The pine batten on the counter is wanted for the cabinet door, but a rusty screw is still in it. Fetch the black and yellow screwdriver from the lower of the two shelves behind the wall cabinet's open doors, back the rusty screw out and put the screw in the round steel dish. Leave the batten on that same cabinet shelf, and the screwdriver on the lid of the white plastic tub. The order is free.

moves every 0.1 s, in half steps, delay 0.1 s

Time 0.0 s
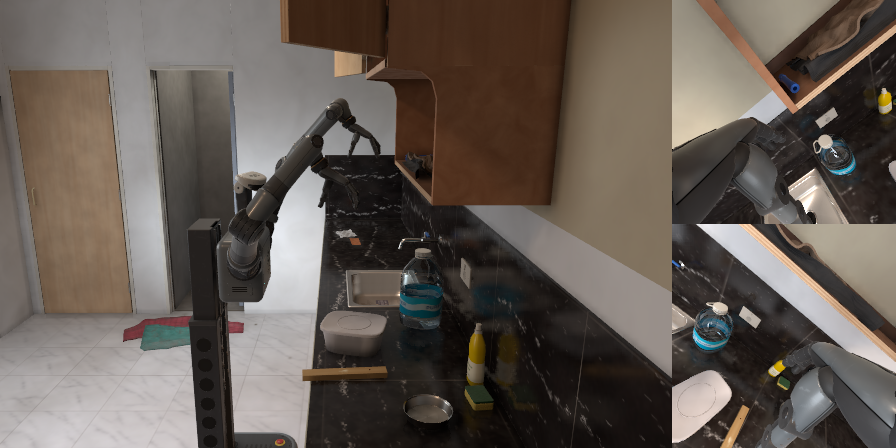C514 R502593681500600500600500500096t517487622i529606624m506607625r482607621e432599627 L527562792500600499400500499096t517513622i529394623m506393625r482393621e445579812

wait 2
Rr501490501
Rr504458495
Rr505437468
Rr504447448
Rr501475453
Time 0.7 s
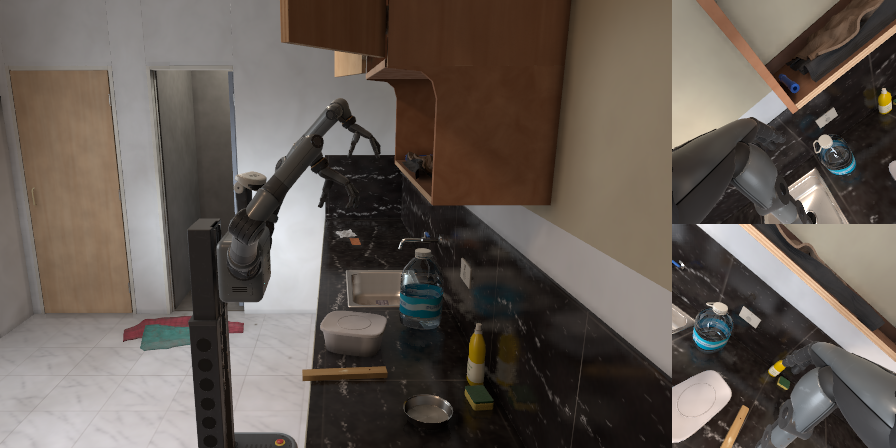C514 R502593681500600500600500500096t517487622i529606624m506607625r486565615e432599627 L527562792500600500400500499096t517513622i529394623m506393625r482393621e445579812

hold
Rr500500492
Rr500500497
Lt507496502i500497499m500499500
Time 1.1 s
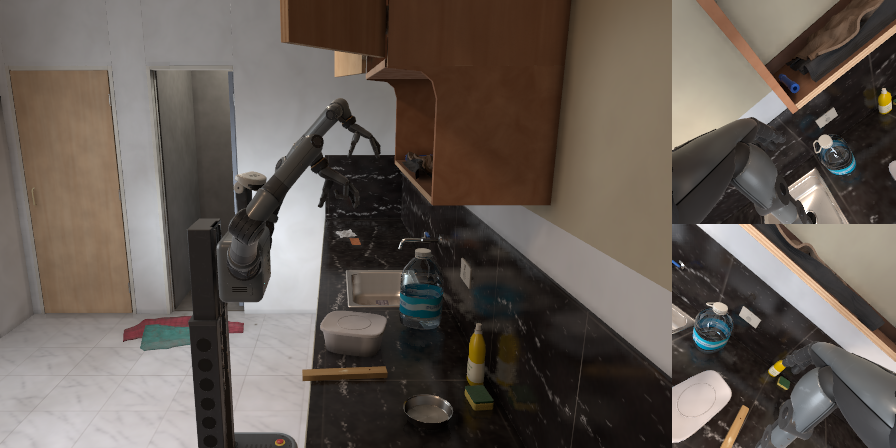C514 R502593681500600500600500500096t517487622i529606624m506607625r487540568e432599627 L527562792500600500400500499096t517513622i529394623m506393625r482393621e445579812

Lt537474501i501488494m500491498r500496499
Lt558443488i503473483m500475493r499487495
Lt552418468i504468476m500467487r497473485
Lt513411453i503476481m500469484r497470480
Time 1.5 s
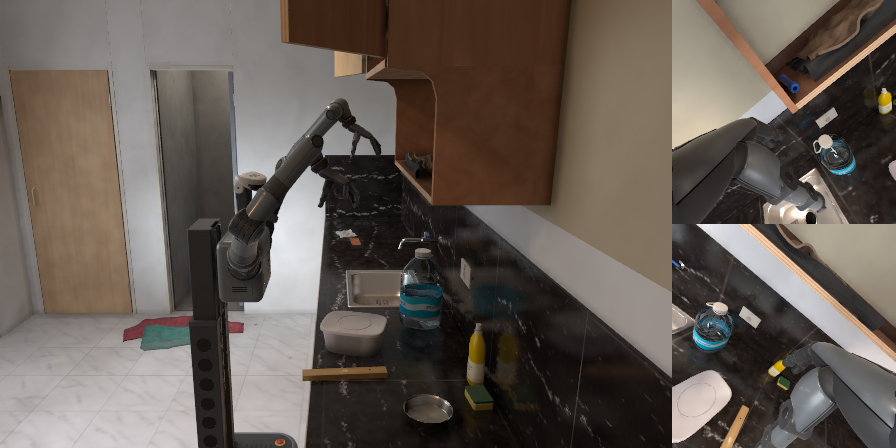C514 R502593681500600500600500500096t517487622i529606624m506607625r487540567e432599627 L527562792500600500400500499091t552491623i530384619m506383623r482388620e445579812

Lt484434461m500478484
Lt481467481i501494494m500490492r499491492
Lt490491496i500498498m500499499r500497497
Lt496508508i498520515m500527516r501509508
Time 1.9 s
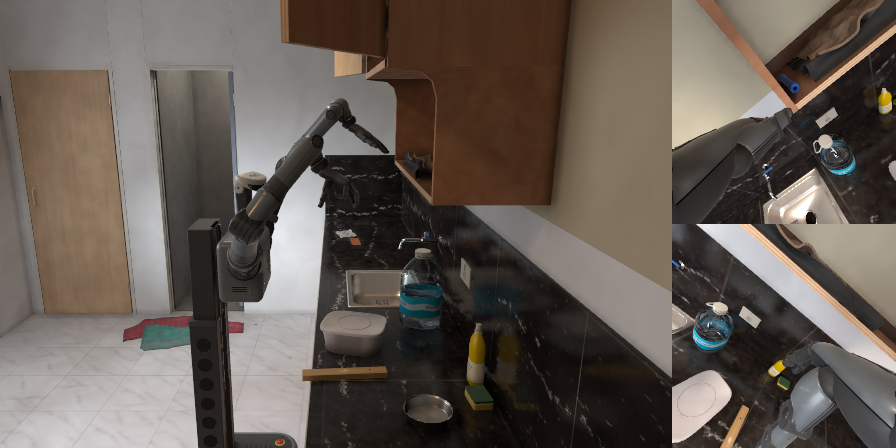C514 R502593681500600500600500500096t517487622i529606624m506607625r487540567e432599627 L527562792500600500400500499029t565401576i533362602m506350604r479359600e445579812

Lt490522513i494556527m500572516r505551520
Lt479535511i492579521m500598481r508590499
Lt467544500i493567508m500577455r507587461
Lt470536493m500536455r504551451
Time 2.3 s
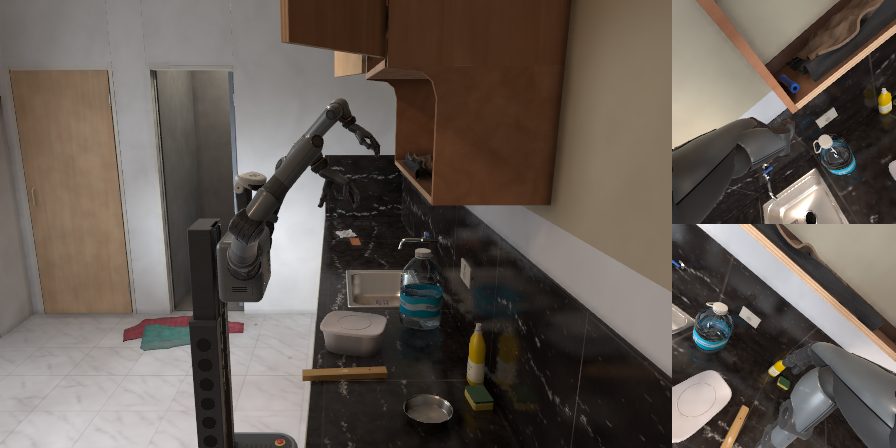C514 R502593681500600500600500500096t517487622i529606624m506607625r487540567e432599627 L527562792500600500400500499000t554419587i527410628m506420621r483409620e445579812

Lt482521494i499515497
Lt489509496i500504499
Rt500501500 L500500500t498502498m500500498r500500494
R500494500501500499500t500506502i499494501m500494500 L500512492500502500500t498502499m500500499
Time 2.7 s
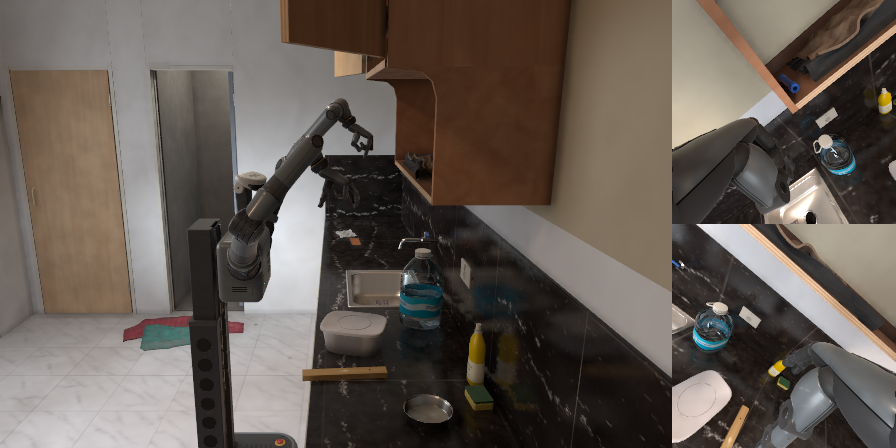C514 R502593681500600500600500500096t517487622i529606624m506607625r487540567e432599627 L527562792500600500400500499000t525454583i524448625m506456576r487460571e445579812

R500488500506498497500t500511502i499489501m500488500 L501530479499508499500
R501478501508498497500t500514502i499489501m500488500 L503552464497514497500t499501499i500502499
R501472501513498495500t500511500i499488500m500488500 L502572453497516497500t499500499i500504499
R503464503515498495500t500509499i499488500m500488500 L502584445496520499500
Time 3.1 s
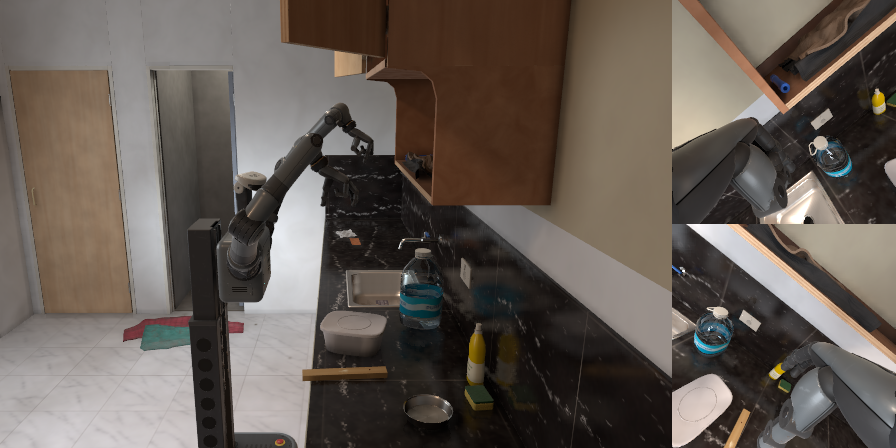C514 R502589681502600505600498501079t517499624i528595625m506595625r487540567e432599627 L527570787501600499400501506000t524456581i524451624m506456575r487460567e442583822

R504460501517496494500t500509499i499489500m500488500 L503586440496522499500
R506458500518496492500t500512500i499490500m500488500 L505586439494520497500
R504456498519496491500t500508500i500498500m500498500 L503586440494520497500
R503456500519496491500t501523497i499490499m500491498r500500497 L502584442496522496500
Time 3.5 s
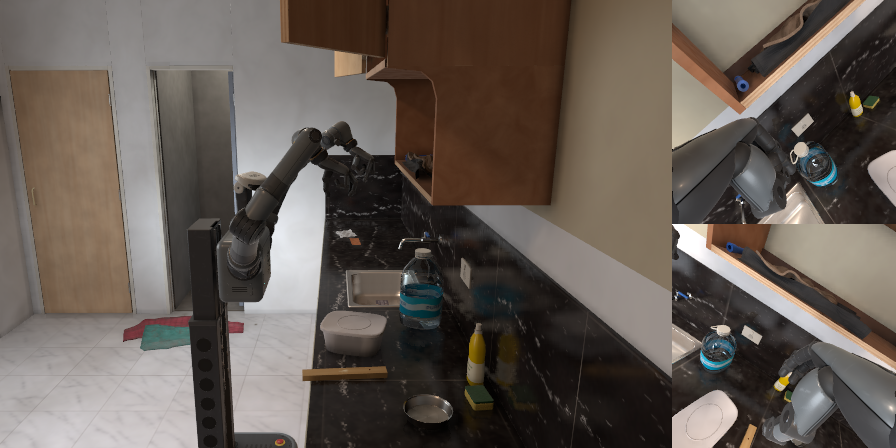C514 R503582681506599516600493503057t517509623i527582625m506583625r487540567e432598628 L528587775502600496402503519000t523456581i524453624m506456575r487460567e441587829

R503456503520496494500t500502500i500497500m500497500r500499500 L503584443497520497500
R504456501520498494500t500508499i499493499m500493499r500500499 L503586443496520499500
R507458501518498492500t499492501i500502500m500501501r500500502 L505586442494522497500
R506458503519496491500 L505586442494520497500e513512507
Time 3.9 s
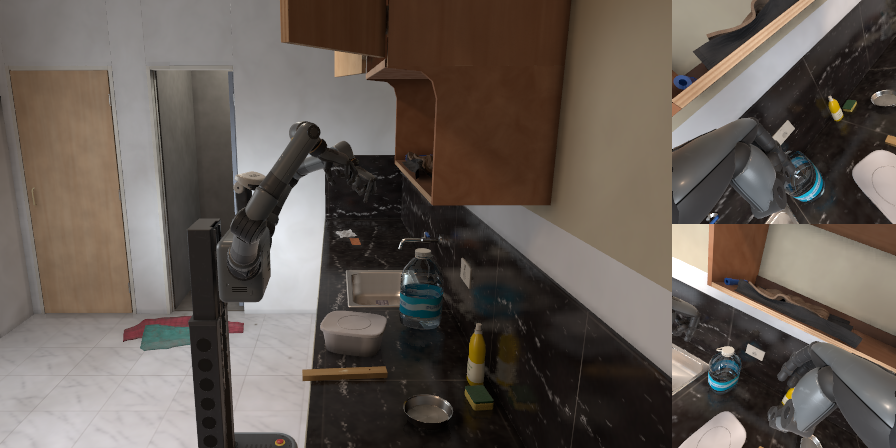C514 R504572682512595530599487504039t517520623i526576625m506577624r487540566e433598628 L529606762503600493406505534000t523456581i523453624m506456575r487460567e444592834

R504456501519496491500r500500501 L503586440496520496500e514508499
R503456500520496494500 L502586442497520497500e520510496
R503458500520496494500 L502586442496520499500e527510495
R506458503519496491500 L505586442494522497500e531510490
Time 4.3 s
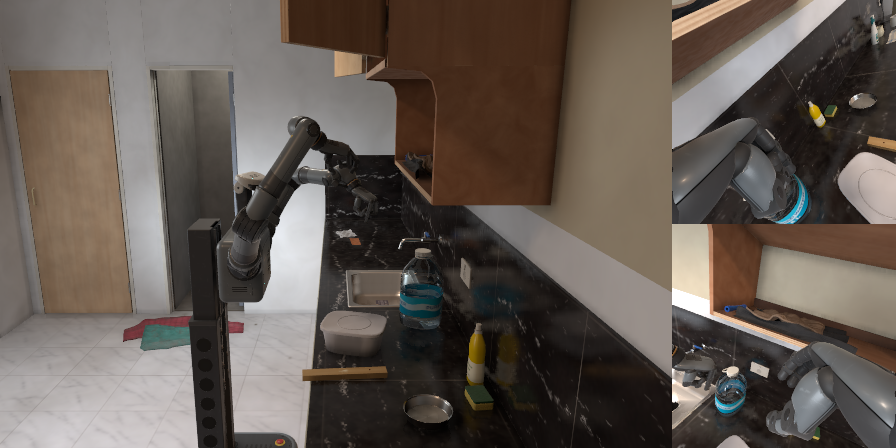C514 R505562683516588544598480504045t516516623i526578624m506578625r487540567e434597629 L529625749504599490413508548000t523456581i523453624m506456575r487460567e447594834

R506458503519496491500 L505586442496522496500e533510487
R504458501518496492500 L503588443496520496500e536512482
R504458501520496494500 L502586442494520497500e540512477
R504458501520498494500 L502586442496520499500e544514473
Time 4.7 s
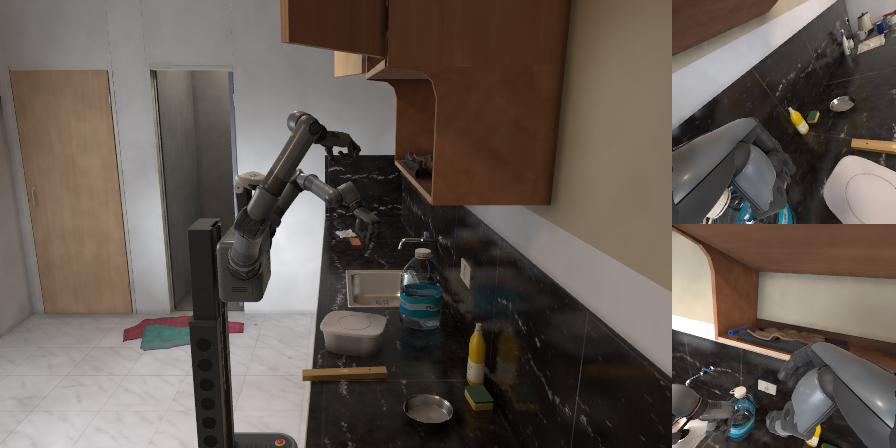C514 R507551684520579558596473504046t516516623i526578624m506578625r487540567e436596630 L530646735504599486423512563000t523456581i523453624m506456575r487460567e457597829

R504458501519498491500 L505586442497520497500e547516467
R506458503519496491500 L505586442496520496500e549520464
R506458503520496494500 L505586442496520496500e549522461
R506458503520496494500 L505586442496520496500e551526457
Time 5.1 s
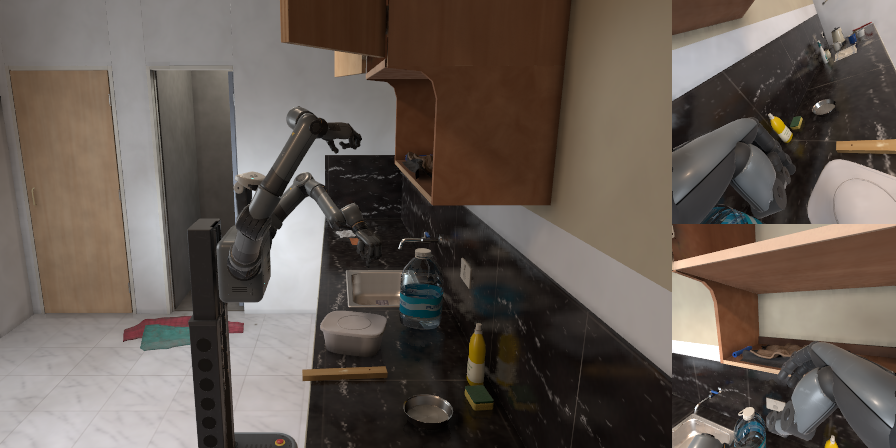C514 R508543684523570568594467502046t516516623i526578624m506578625r487540567e437596631 L531663723503599483432515572000t523456581i523453624m506456575r487460567e465600823

R504460501518496492500 L506586443496520496500e552534455
R504462501518498492500 L505584445494520497500e552542455
R503468503514498494500 L506582446494520497500e549550458
R501476501511498494500 L507568454497516497500
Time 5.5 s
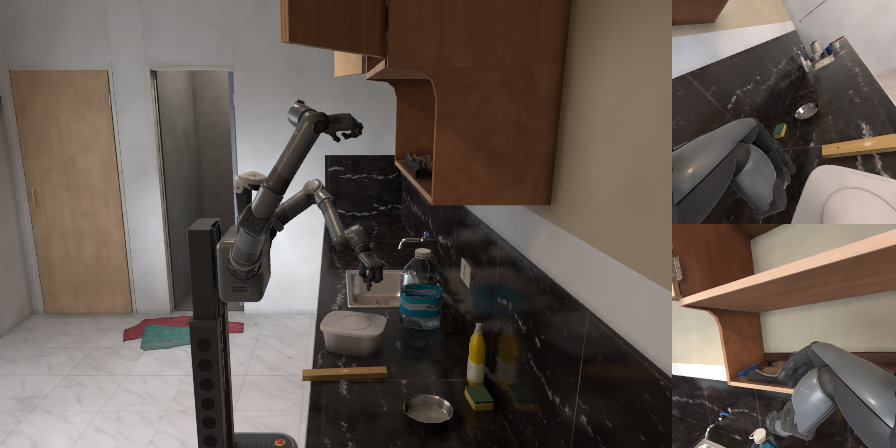C514 R509533685525558577593462499046t516516623i526578624m506578625r487540567e438595632 L531682710502598480445518581000t523456581i523453624m506456575r487460567e476607813

R501482501508498497500 L506552467497512497500
R500488500 L505528480497506497500
R499496501501500499500 L503510494
R497500503501500499500 L501500501
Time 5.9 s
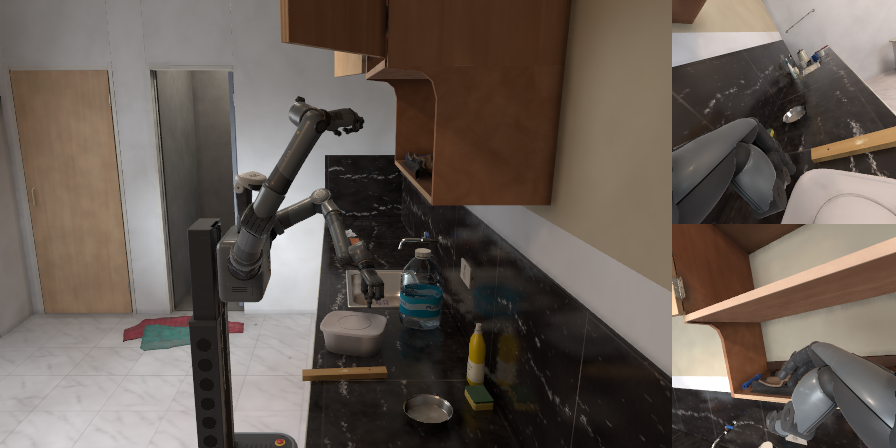C514 R510529685525553581592460498046t516516623i526578624m506578625r487540567e440594634 L532693702502597478453520586000t523456581i523453624m506456575r487460567e483615807

hold
hold
hold
R500498500
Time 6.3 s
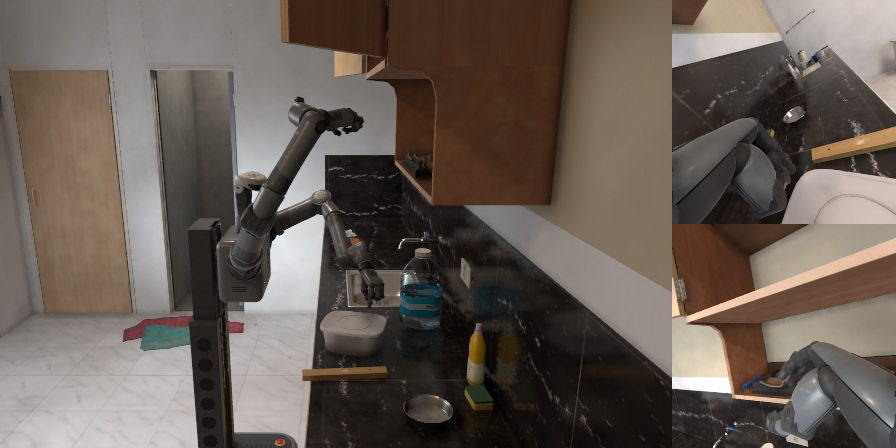C514 R510529685525553581591459498046t516516623i526578624m506578625r487540567e439595633 L532693702502597477453521586000t523456581i523453624m506456575r487460567e483616808

R499494501 L500494500
R499486501e504488501 L500484500e497478494
R499476501e501476499 L499476501e498470496
R500468500e500466497 L500468500e501466499
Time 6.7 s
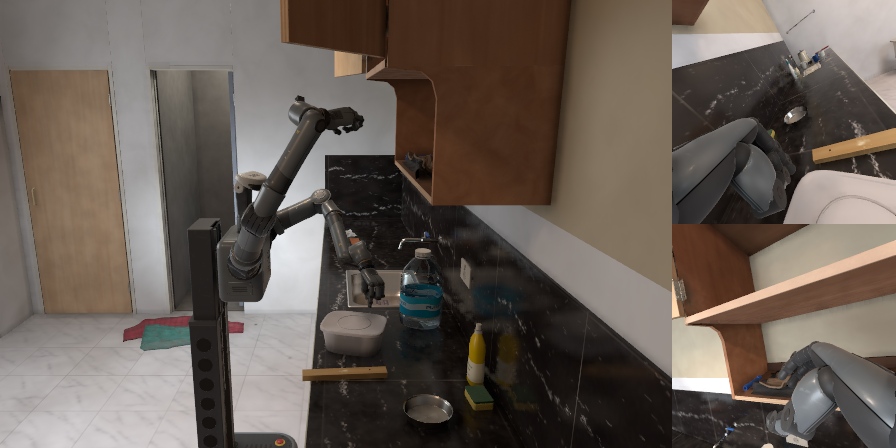C514 R510528685525552581591459498046t516516623i526578624m506578625r487540567e440594634 L532692702502597477453521586000t523456581i523453624m506456575r487460567e483614807

R500460500e500460500 L500460500e500460500
R500452500e503454506 L500452500e497450497
R499448501e505452510 L499448501e494444495
R499454501e503456506 L499454501e497452497
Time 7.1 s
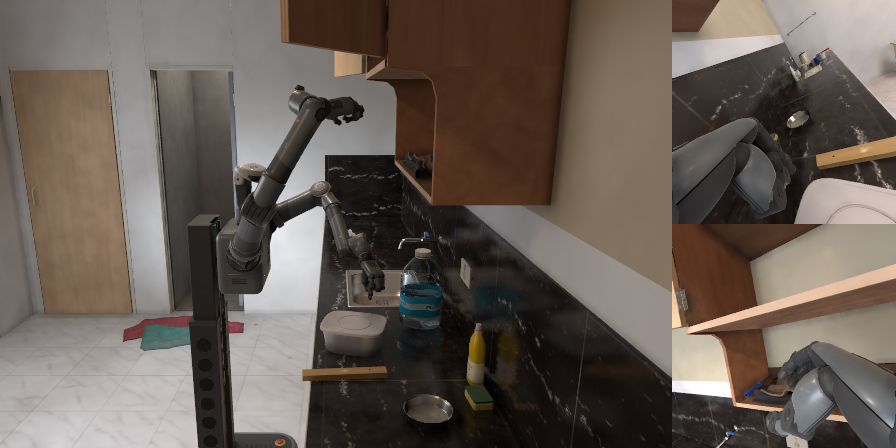C514 R510517685525553581591460498046t516516623i526578624m506578625r487540567e440582635 L532682702502597477453521586000t523456581i523453624m506456575r487460567e482602807

R499458501e500460500 L500458500e500460500
R500460500e499460499 L500460500e500460500
R500460500e500460500 L500460500e499458499
R500460500e500462500 L500460500e500460500
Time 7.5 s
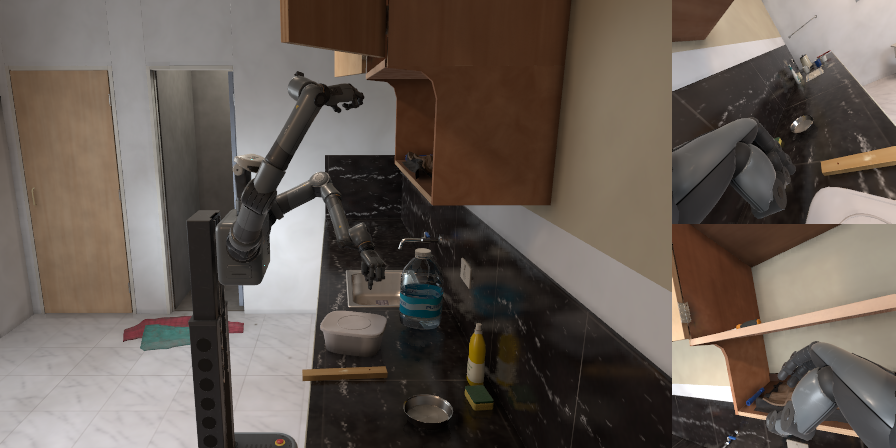C514 R510508685525553581591460498046t516516623i526578624m506578625r487540567e441573635 L532672703502597477453521586000t523456581i523453624m506456575r487460567e482593807

R500462500e500462497 L500462500e501464501
R500460500e499460499 L500460500e500460500
R500460500e499460499 L500460500e500460500
R499458501e500460500 L500458500e500458500
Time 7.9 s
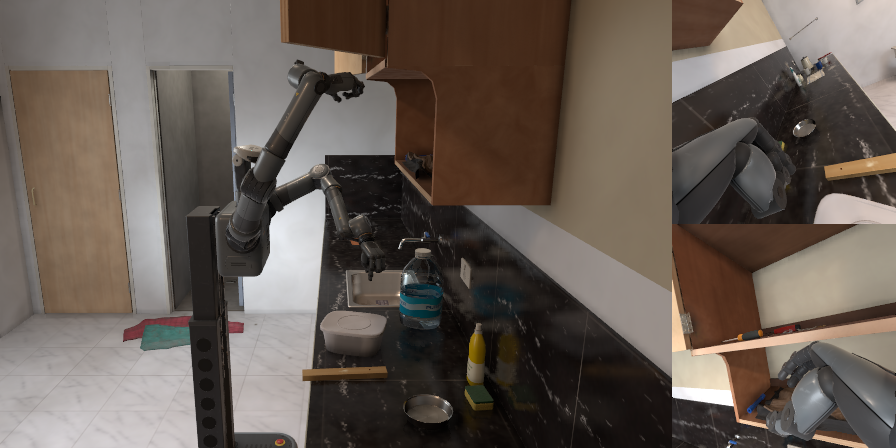C514 R510499685525553581591459498046t516516623i526578624m506578625r487540567e440564635 L532663702502597477453521586000t523456581i523453624m506456575r487460567e482584807

R500460500e500460497 L500460500e501460501
R500456500e500456500 L500456500e500456500
R500458500e499458499 L499458501e500458500
R499460501e499460499 L499458501e500460500
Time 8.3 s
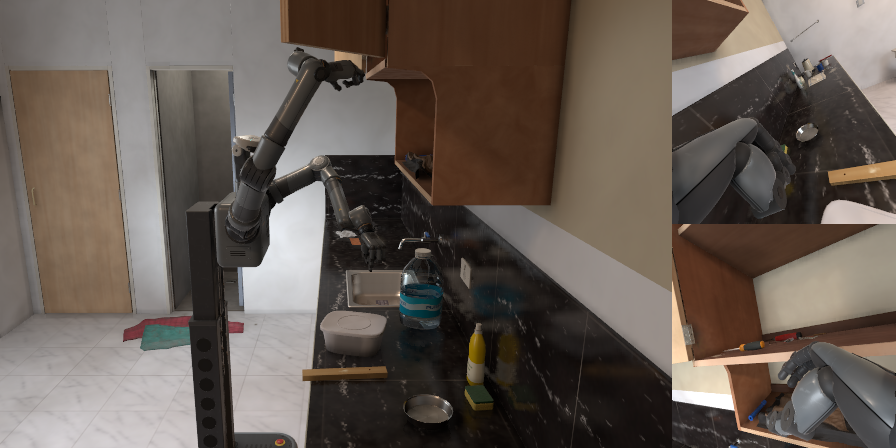C514 R510491685525553581591459498046t516516623i526578624m506578625r487540567e441557635 L532655702502597477453521586000t523456581i523453624m506456575r487460567e482577807

R497458500e500460500 L500460500e500460500
R499458501e500460500 L500460500e500460500
R500458500e500458500 L500458500e500458500
R500458500e500460500 L500458500e500458500
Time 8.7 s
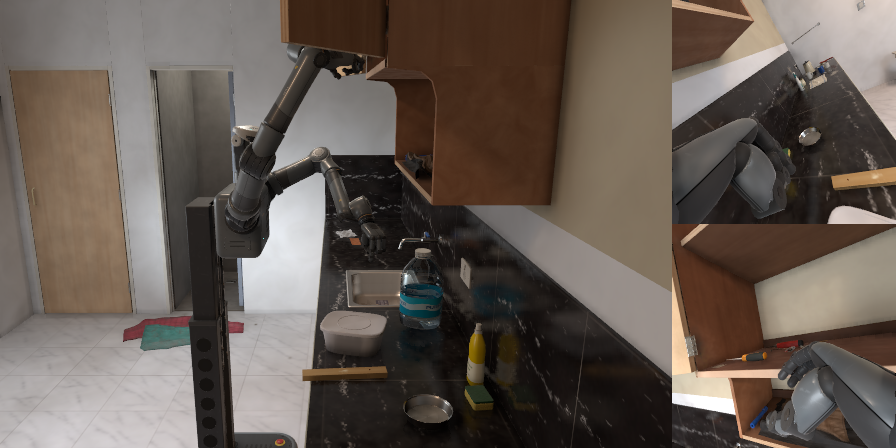C514 R510481685525553581591459498046t516516623i526578624m506578625r487540567e440546635 L532645702502597477453521586000t523456581i523453624m506456575r487460567e482566807

R500458500e500458500 L500458500e500458500
R500460500e499460499 L499460501e500460500
R500460500e499460499 L500460500e500460500
R499464501e498464496 L500464500e501466501
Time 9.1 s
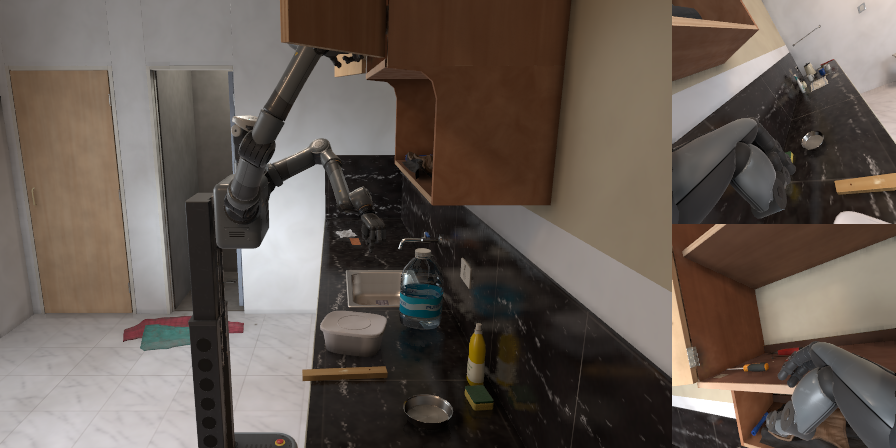C514 R510473685525553581591460498046t516516623i526578624m506578625r487540567e440539635 L532637702502597477453521586000t523456581i523453624m506456575r487460567e482559807

R499470501e497468492 L500470500e506474505
R500480500e497478492 L500480500e506482505
R500490500e498490496 L500490500e503492503
Le500498500
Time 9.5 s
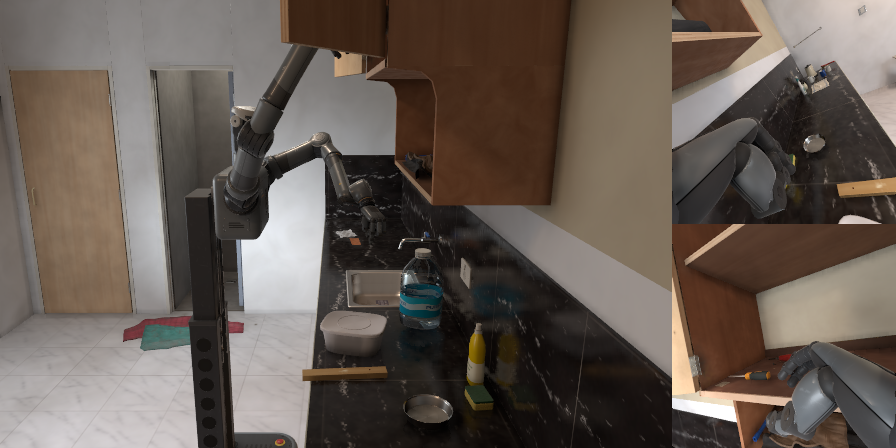C514 R510466685525553581591459498046t516516623i526578624m506578625r487540567e440532633 L532631702502597477453521586000t523456581i523453624m506456575r487460567e483553807

hold
hold
hold
R516500509
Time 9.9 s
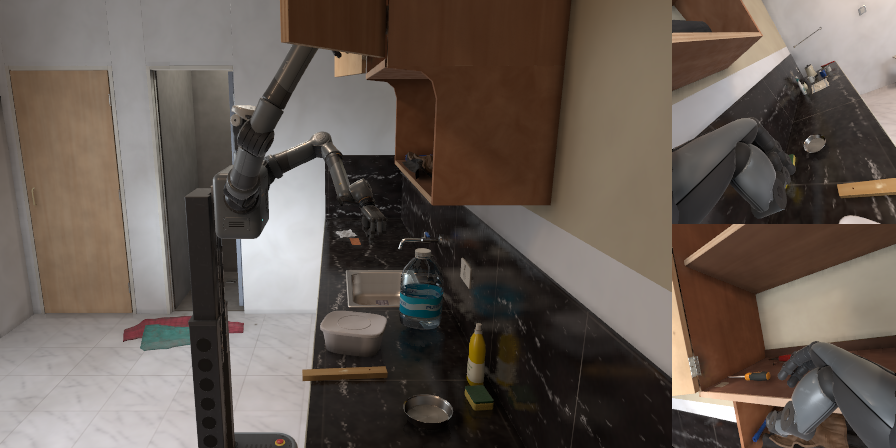C514 R510466685525553581591460498046t516516623i526578624m506578625r487540567e440532633 L533631702502597478453521586000t523456581i523453624m506456575r487460567e483553807

R536502517
R559504527500502503500
R576504535
R585506540500502503500
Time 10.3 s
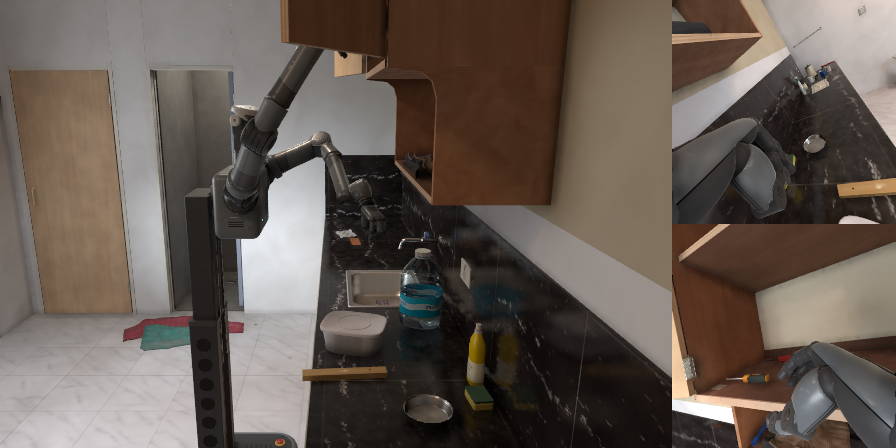C514 R516466688525553581592460497046t516516623i526578624m506578625r487540567e444531637 L532630702502597478453521586000t523456581i523453624m506456575r487460567e483553807

R584506539
R578504536501504501500
R571502532
R555502523501502501500
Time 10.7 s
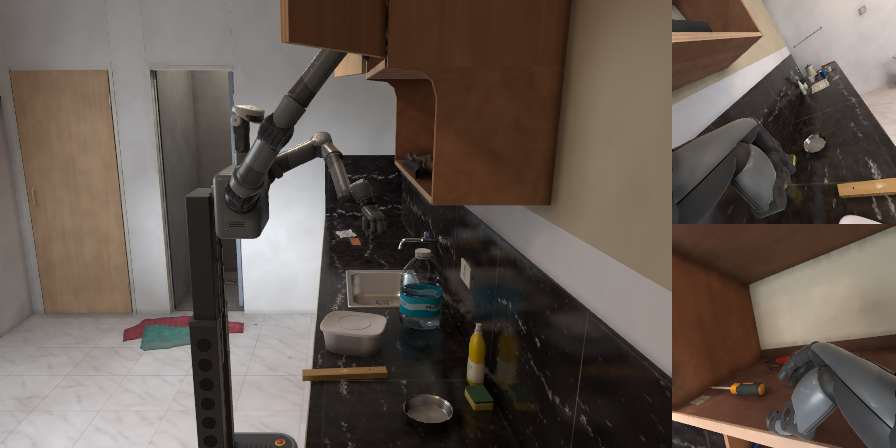C514 R535468696525553581592462496046t516516623i526578624m506578625r487540567e454528648 L533631703502597477453521586000t523456581i523453624m506456575r487460567e483553807

R539502517
R519500509
hold
hold
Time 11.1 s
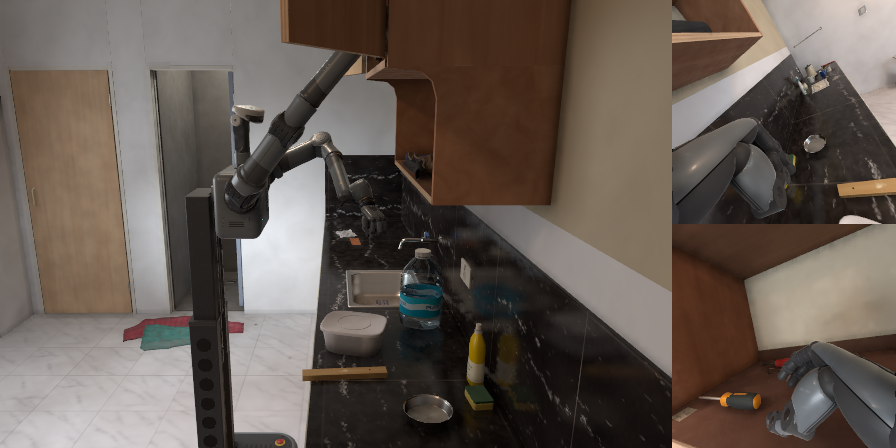C514 R544468701525553581593463496046t516516623i526578624m506578625r487540567e461527657 L533630703502597477453521586000t523456581i523453624m506456575r487460567e483552807

hold
hold
R507504522500500503500t500501500
R515508546500500506500t501505500i500498500m500498500r500500499
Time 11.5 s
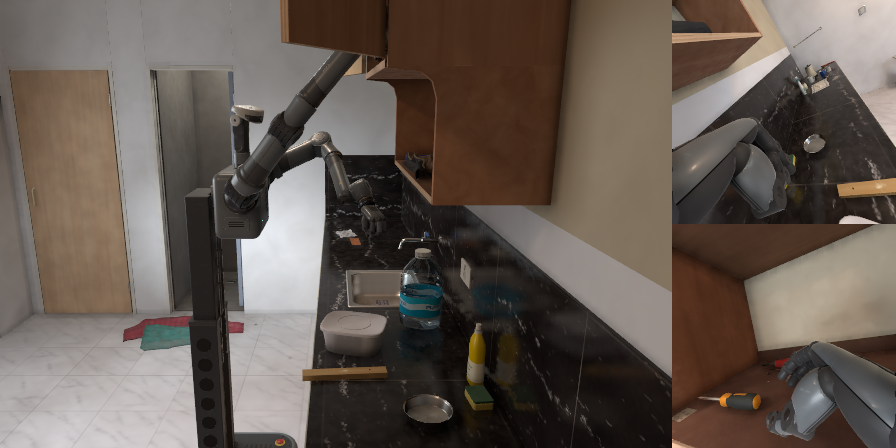C514 R544468700526553581593462495046t516516623i526578624m506578625r487540567e461527657 L532630702502597478453521586000t523456581i523453624m506456575r487460567e483552807

R520512561499500507500t500501500i500499500m500499500r500501500
R521514566499500507500t501505500i500498500m500498500r500500499
R515516560499500507500t500499500i500499500m500499500r500500501
R510520548500500506500m500500499
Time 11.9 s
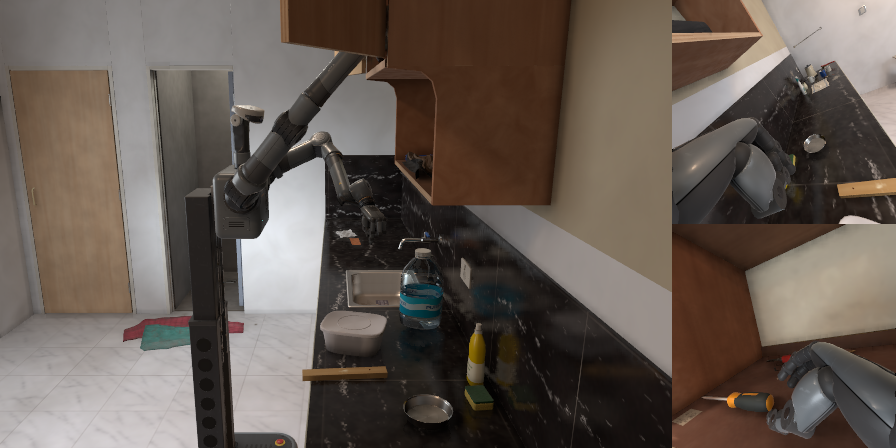C514 R547471711523554581594467495042t517518623i526577624m506576625r487541566e463526664 L533630702502597478453521586000t523456581i523453624m506456575r487460567e483552807

R504520531m500501500
R499520516i500501500e490502469
R497512503
hold
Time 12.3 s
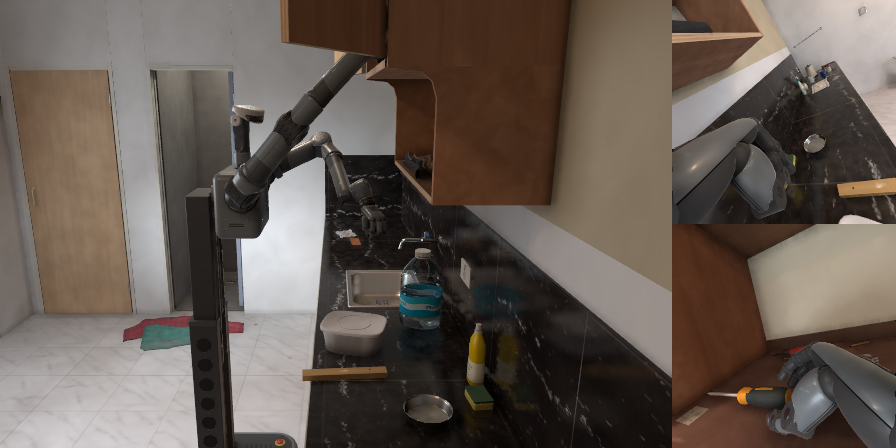C514 R549476720522555581595469495042t517518623i526576624m506577624r487540567e463527661 L532630702502597477453521586000t523456581i523453624m506456575r487460567e483552807

hold
Rt499499500
hold
Rt499498500
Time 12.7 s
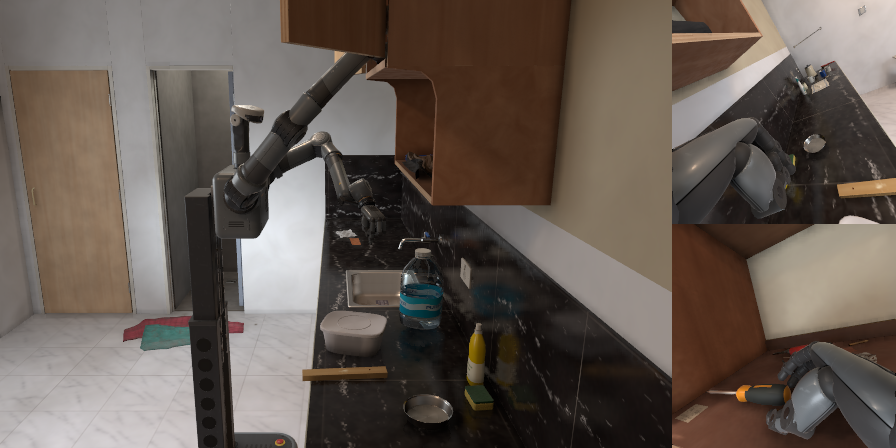C514 R549476719522555581595469495042t517518623i526577624m506577625r487540567e463527661 L532630702502597478453521586000t523456581i523453624m506456575r487460567e483553807

R501500501
hold
hold
hold
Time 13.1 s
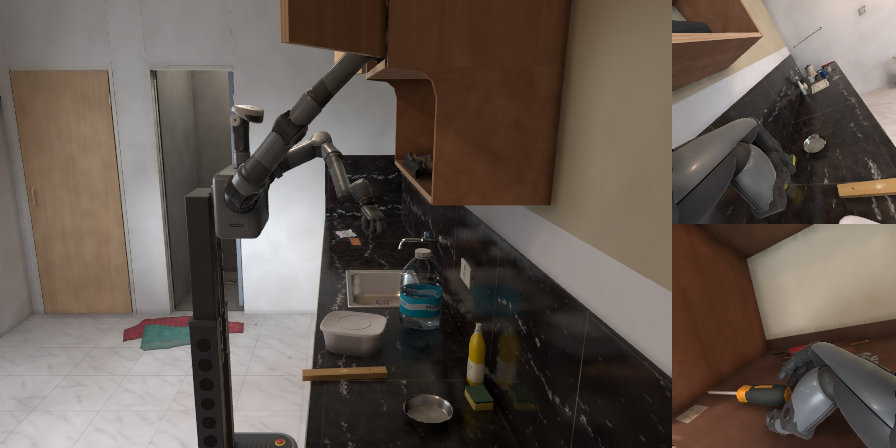C514 R549476720522555581595469495043t517517623i526577624m506577625r487540567e463527662 L532630702502597478453521586000t523456581i523453624m506456575r487460567e483553807

R502502504
R500504506t499501500i500498500m500497500
R500504506t499504500i500495500m500495500
Rt499504500m500495500
Rt499504500i500496500m500495500
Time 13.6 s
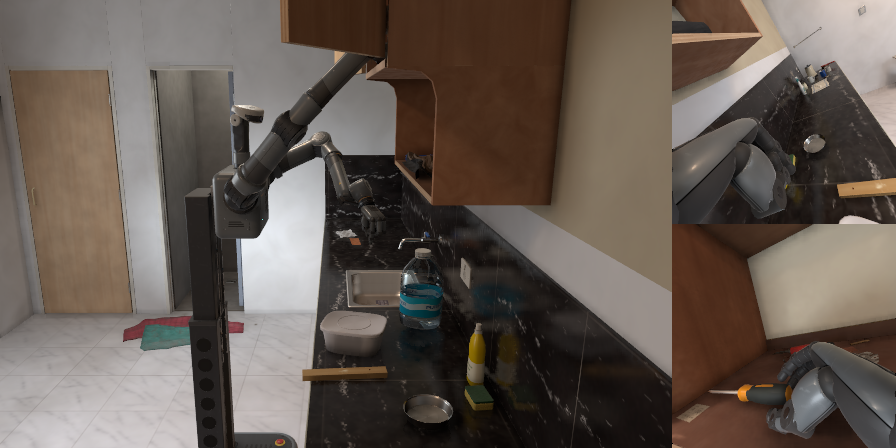C514 R549476720522555581595469495038t518520623i526574624m506574625r487540567e463527661 L532630702502597478453521586000t523456581i523453624m506456575r487460567e483553807

Rt499503500i500496500m500495500
Rt499503500i500496500m500495500
Rt499503500i500496500m500495500
Rt499503500i500496500m500495500
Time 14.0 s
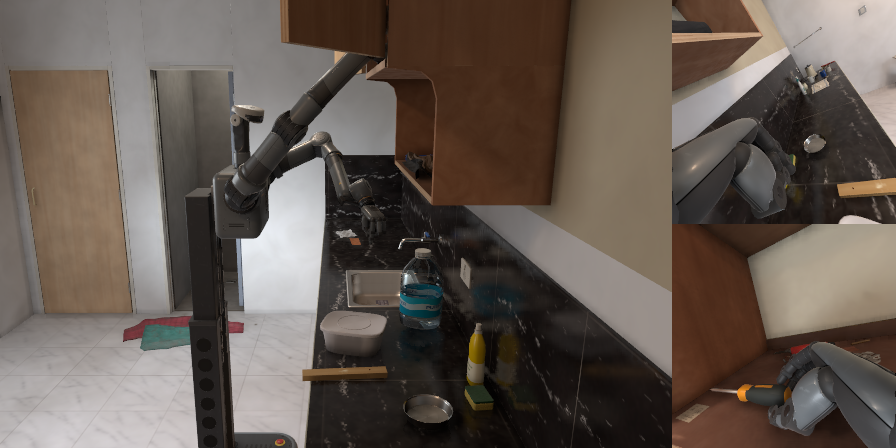C514 R549476721522555581595469495028t518524623i526569624m506568625r487540567e463527661 L532630702502597477453521586000t523456581i523453624m506456575r487460567e483553807

Rt499503500i500496500m500495500
Rt499499500i500496500m500499500
Rt500507498i500497499m500496498r500500499
Rt502525492i499489496m500488494r500500497
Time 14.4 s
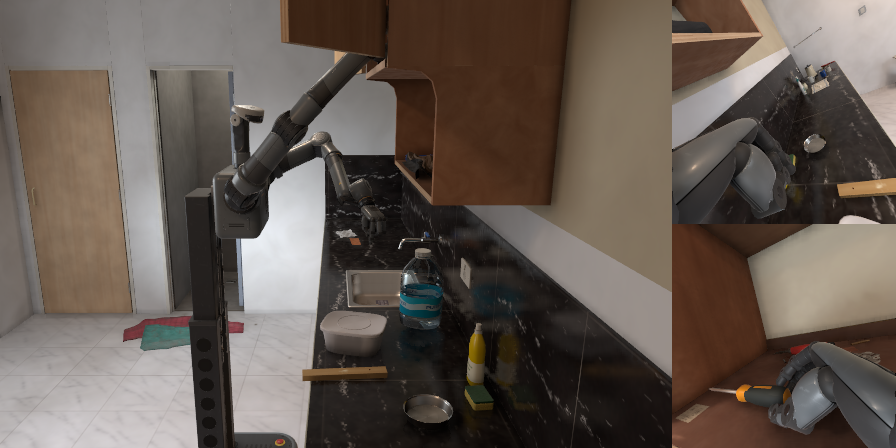C514 R549476720522555581595469495024t517524623i525566625m506565625r487540567e463527661 L532630702502597477453521586000t523456581i523453624m506456575r487460567e483552807

Rt504540482i499482493m500481490
Rt506543479i498479492m500479489r500500497
Rt505540481m500479490r500500497
Rt504533487i499483494m500482492r500500497
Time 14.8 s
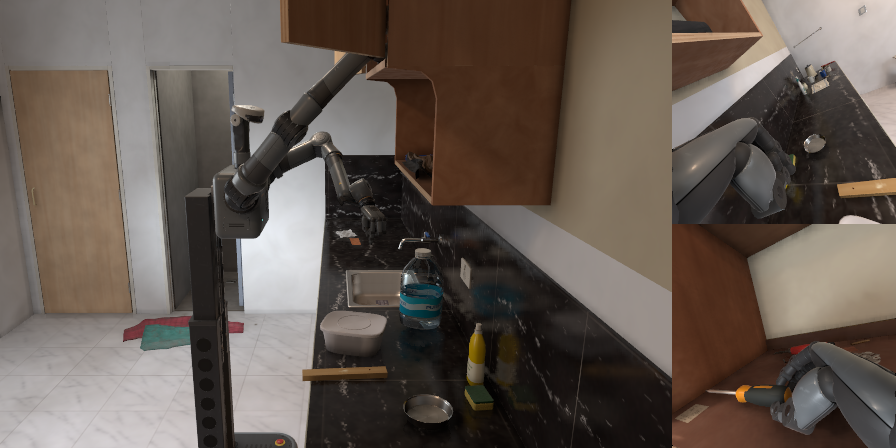C514 R549476720522555581595469495020t517529622i525565624m506564624r487540563e463527661 L532630702502597477453521586000t523456581i523453624m506456575r487460567e483552807

R500498500t504529489i499484495m500483493r500500497
R500488494498500496500r500500497
R498476487500500492500
R495472485501500490500i499485495r500501497
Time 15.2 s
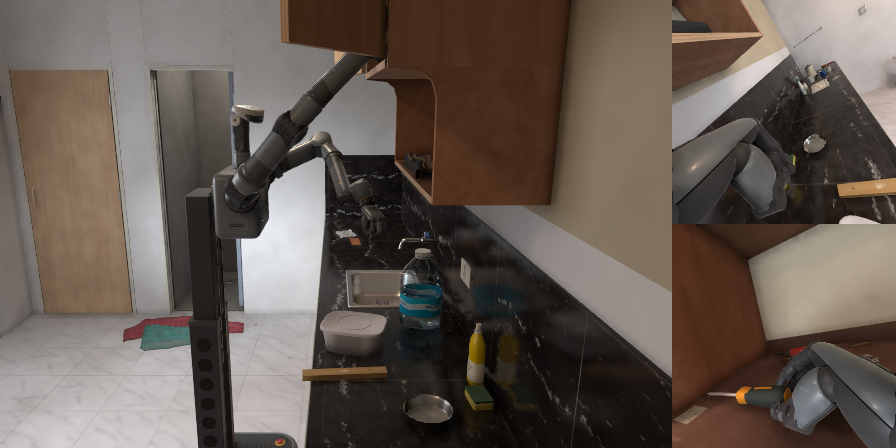C514 R549474719523555580594466495020t516528623i525565624m506564624r487540560e463527663 L533630702502597477453521586000t523456581i523453624m506456575r487460567e483552807

R497474486500500492500
R497484492500500494500t505534485i499483493m500481491r500501498
R499494499t506538483i498480493m500479490r500501499
Rt507542479i498478491m500477488r500501499
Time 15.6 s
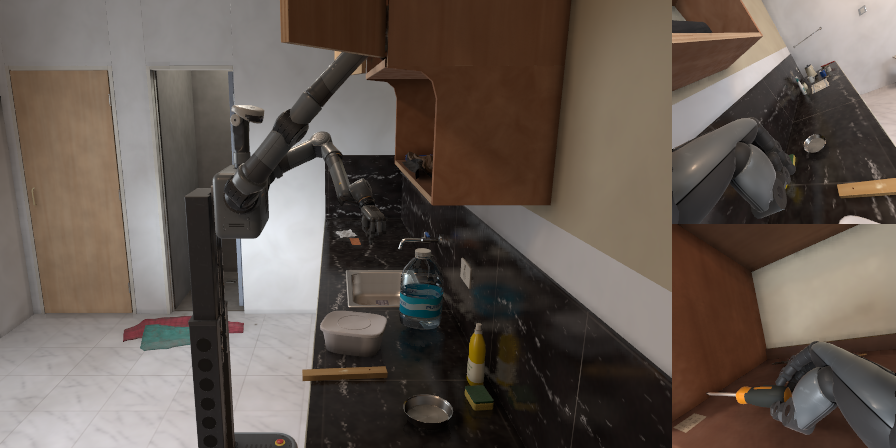C514 R549470717526554580593462496020t516528623i525565624m506564624r487542557e463526665 L532630702502597477453521586000t523456581i523453624m506456575r487460567e483552807

Rr500501499
R496500499 L500502497
R475498488 L502510483
R451494477499502499500 L506520467
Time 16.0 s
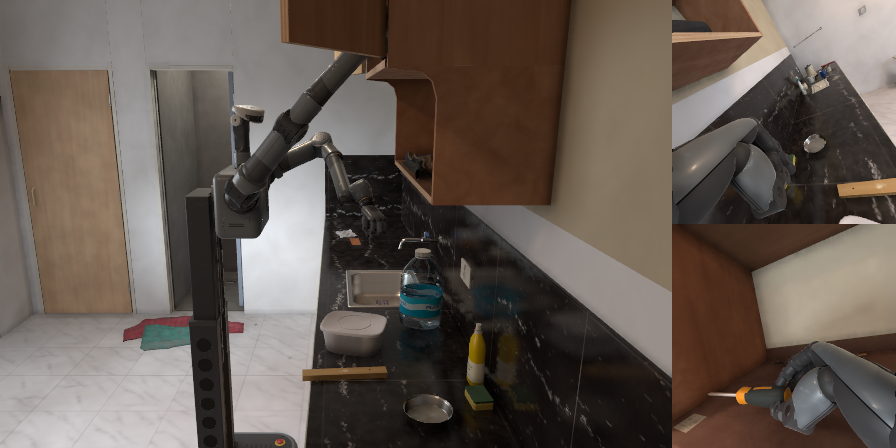C514 R547470717526554580593462496020t516528623i525564624m506564624r486543556e462526662 L533631701502597477453521586000t523456581i523453624m506456575r487460567e484554806

R426490462496502499500 L510532444
R407490453494502497500 L511542429
R397490449494502497500 L512546422
R399494450491504498500 L515546422
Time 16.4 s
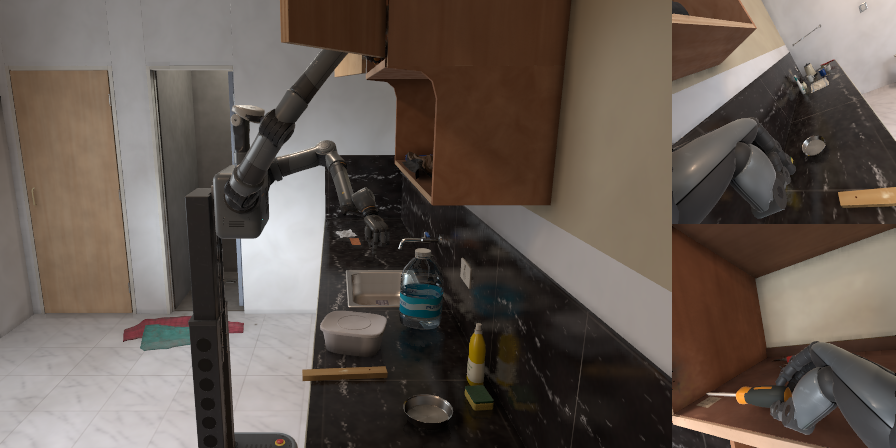C514 R529469708528556578592461495019t516528623i525564624m506564624r486543556e450526647 L535640687502597478453520586000t523456581i523453624m506456575r487460567e489564795

R402504456489506498500 L518548421
R406518460484510499500e434510448 L518548424
R418538465479516499500e437514453 L518546427
R429554468473522500500e452524458 L517542431500500497500e490550420
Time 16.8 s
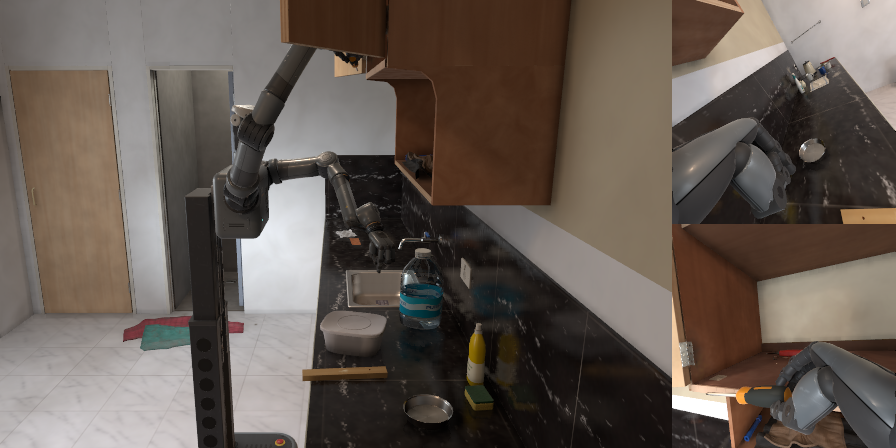C514 R511471699534562571591459492019t517528623i525564624m506564624r486543556e440528637 L538649673501597478453520586000t523456581i523453624m506456575r487460567e490571781

R442564471472524501500e469528463 L513532444e491554442
R454568476472526501500e477528468 L511522461e490542461
R460570482472526501500e482528472 L509512481e493522478
R458570483472526501500e481526477 Le497508492
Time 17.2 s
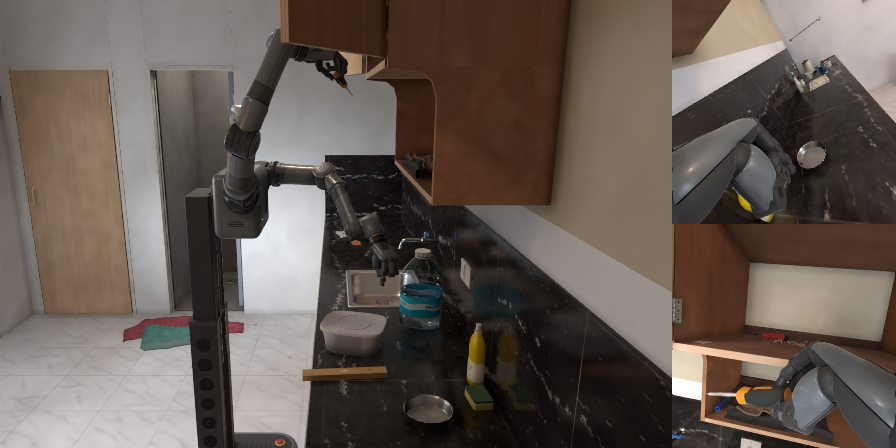C514 R498488691547575546588456483019t516528623i525564624m506564624r486543556e430535627 L540656661502598478453520586000t523456581i523453624m506456575r487460567e488582767

R455570483472526501500e484524479
R454568482472526501500
R457570479472526501500
R455570478472526501500
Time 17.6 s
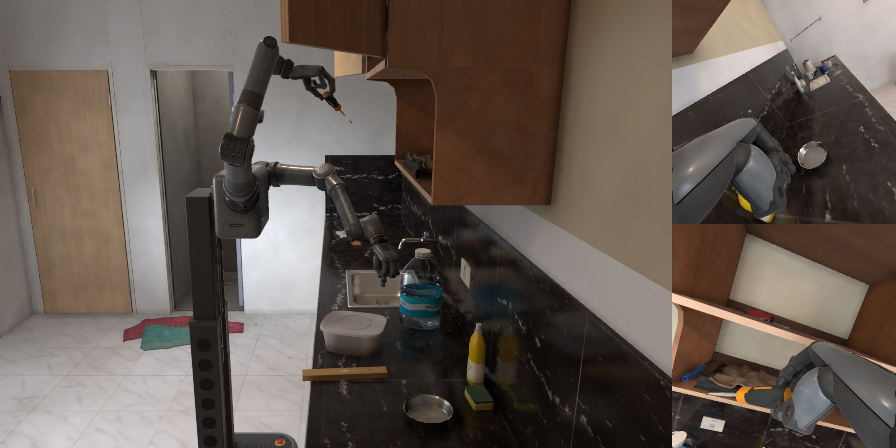C514 R490502687553582523585452476019t516528623i525564624m506564624r486543556e427539624 L541656662502597478453521586000t523456581i523453624m506456575r487460567e488582766

R461572478472526501500
R467576480473526503500 L501500501
R474580478473526505500
R482584478473526508500
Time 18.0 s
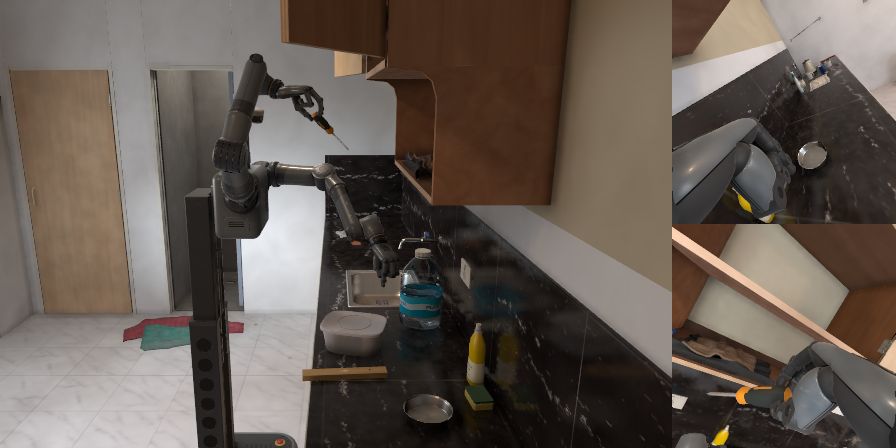C514 R482519681554584496580447470019t517528623i525564624m506564624r486543556e423544620 L541656662502597478453521586000t523456581i523453624m506456575r487460567e488582766

R495590479475526512500
R506596479478528515500
R523598478481526518500e499498501
R536596479484524520500e496490504
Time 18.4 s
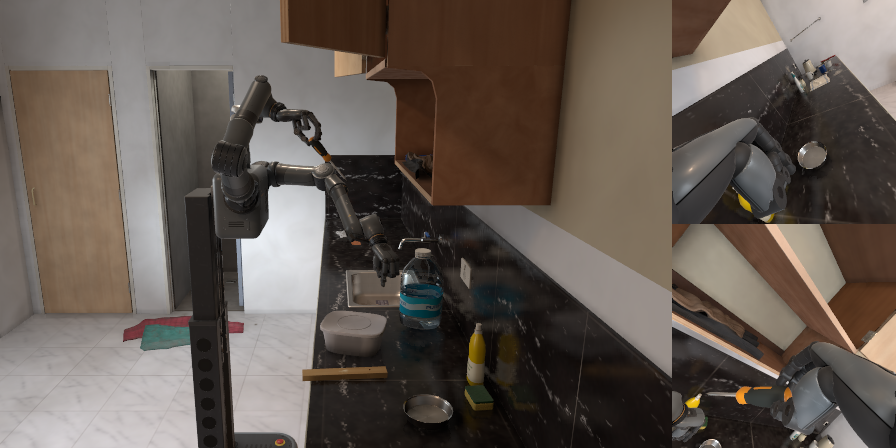C514 R481539675543586471578449463019t517528623i525564624m506564624r486543556e423546619 L541656662503597478453521586000t523456581i523453624m506456575r487460567e488582767

R545592481490522523500e509484508
R553592484492522523500e525480512
R563588485495520523500t508541479 L500500500
R567586486498518526500
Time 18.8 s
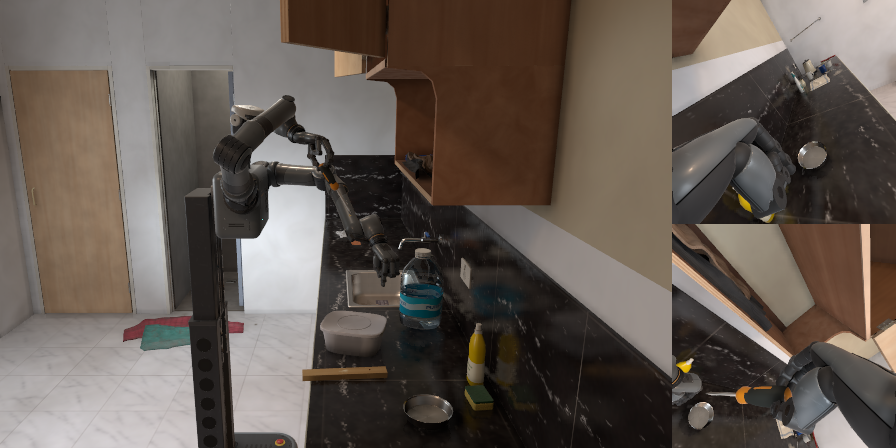C514 R492562670519589458579460452019t517528623i525565624m506564624r486543556e427542622 L541656662503597478453521586000t523456581i523453624m506456575r487460567e488582766

R570584486498516526500
R570584486500516524500
R570582486501516523500
R569582484500516524500e564486537
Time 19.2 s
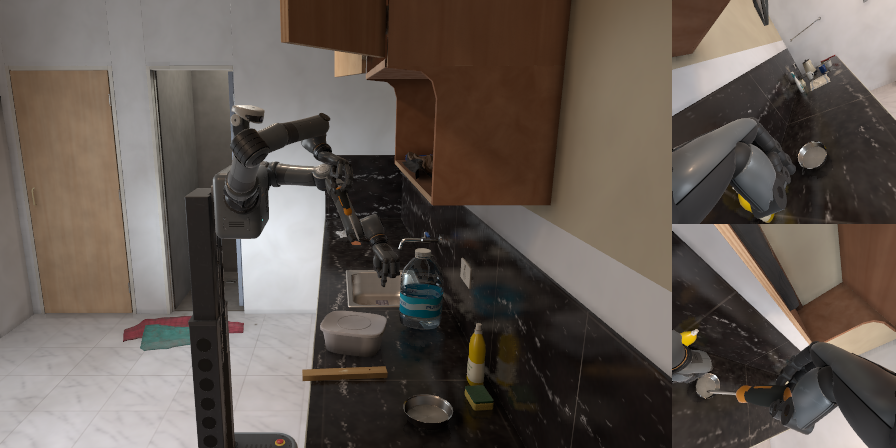C514 R505579667498590456578474444019t518528623i525565624m506563624r486543556e436539626 L541656662502597478453521586000t523456581i523453624m506456575r487460567e488582766

R569582484498516523500e568490541
R569582487498516523500e574500544
R569582487501516523500e575510545
R566578487499516521500
